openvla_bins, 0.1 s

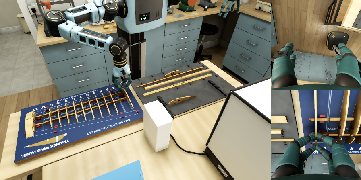R -66 -20 875, 3 75 66, -92 27 -27, 0, tips 19 -6 130, 19 7 130, -19 5 130, -19 -5 130. L 609 -503 1110, 3 75 66, -83 38 -40, 112, tips 19 66 131, 19 -66 131, -19 -66 131, -19 66 131. Base. Camera 1482, -3 -75 -66

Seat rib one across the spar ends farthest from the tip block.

128 129 129 128 128 128 0 128 127 129 129 128 128 128 128 128 128 128 128 128 128 128 128 128 128 255 128 128 128 128 128 128 128 128 128 128 128 128 128 128 128
